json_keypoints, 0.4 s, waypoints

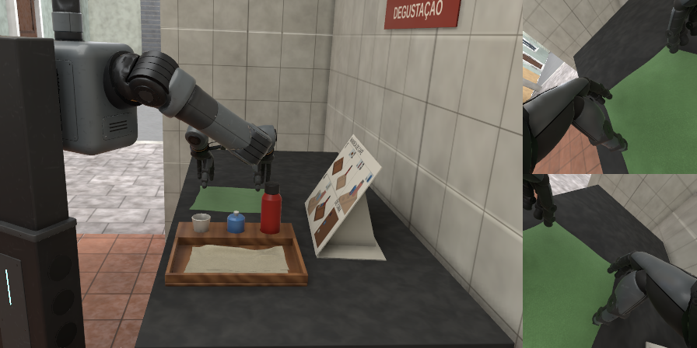R 684 -191 63, -3 0 -100, 91 42 -3, 84, tips 16 -3 124, 28 96 125, 6 97 125, -17 97 121. L 606 -19 64, -3 -1 -100, -90 -43 3, 84, tips 17 4 124, 28 -97 125, 6 -97 125, -17 -97 121. Base. Camera -750 -910 577, 86 42 -29, 45 -89 4
{"right": {"points": [687.4, -190.6, 183.0, 636.8, -212.7, 64.5, 730.7, -168.8, 61.6], "thumb": [16.3, -3.4, 124.0], "index": [28.1, 96.3, 125.0], "middle": [5.6, 97.3, 124.8], "ring": [-17.1, 96.8, 120.6]}, "left": {"points": [609.2, -17.4, 183.5, 559.1, -40.7, 64.9, 653.2, 3.6, 62.2], "thumb": [16.9, 3.7, 123.7], "index": [28.1, -96.7, 125.2], "middle": [5.6, -97.1, 124.8], "ring": [-17.0, -96.6, 121.2]}, "base": [0.0, 0.0, 0.000]}

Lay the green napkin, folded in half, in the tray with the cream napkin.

{"right": {"points": [687.6, -190.1, 138.2, 636.4, -212.9, 20.2, 730.1, -169.1, 16.5], "thumb": [16.4, -2.8, 124.0], "index": [28.1, 95.9, 124.9], "middle": [5.6, 97.5, 124.8], "ring": [-16.8, 97.0, 120.5]}, "left": {"points": [608.5, -16.7, 138.4, 558.0, -40.7, 20.2, 651.6, 3.3, 16.7], "thumb": [17.0, 3.2, 123.7], "index": [28.1, -95.9, 125.2], "middle": [5.6, -96.5, 124.7], "ring": [-16.9, -96.8, 121.2]}}
